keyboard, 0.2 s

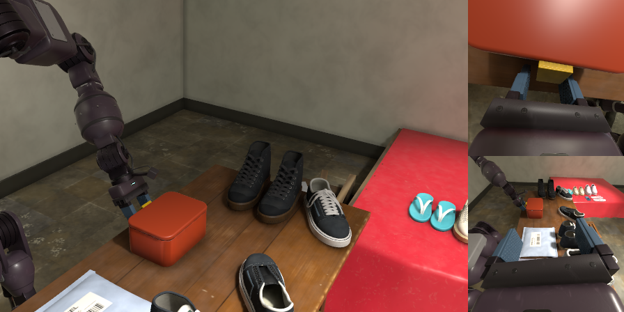R -371 409 506, 53 15 84, 84 -22 -49, 94. L -229 734 1092, 45 85 -25, -49 0 -87, 52. Camera 1262, 2 44 90, 100 -5 0

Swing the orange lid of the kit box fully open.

L> f10 w3 k4 l7
